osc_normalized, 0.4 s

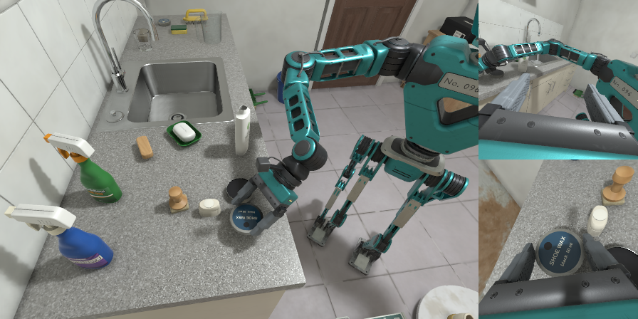R 667 -314 63, 68 -30 -67, -40 -92 0, 82. L 372 61 286, -24 -97 -7, -96 24 12, 94. Camera 911 -161 587, -54 -39 -75, -60 80 1

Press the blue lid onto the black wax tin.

[-0.273, 0.014, 0.000, 0.001, 0.000, -0.113, -0.54, 0.000, 0.000, 0.000, 0.000, 0.000, 0.000, -1.00]
